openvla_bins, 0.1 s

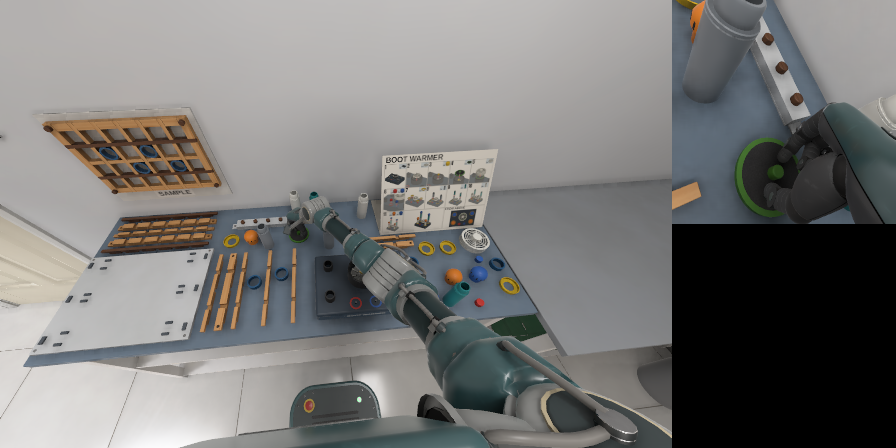R -146 29 876, 0 62 78, -72 -55 43, 13, tips 15 27 124, 15 66 125, 6 44 74, -10 40 66, -21 39 60. Base. Camera 726, 0 -62 -78

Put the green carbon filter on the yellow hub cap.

128 128 128 128 128 128 30 128 130 128 128 126 128 128 128 128 128 128 128 128 128 128 128 128 128
